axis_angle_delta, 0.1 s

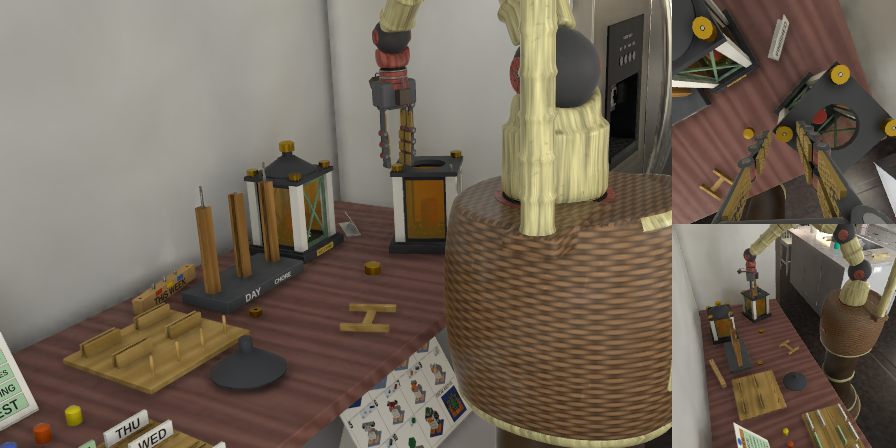R 588 -384 232, 1 0 -100, -37 -93 0, 41. Base. Camera -476 1175 697, 60 -74 -31, -79 -61 -7

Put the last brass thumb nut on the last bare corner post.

position: 0.1 1.1 3.3; rotation: 0.05 0.05 1.00 2.3
base: 0.0 0.0 0.0
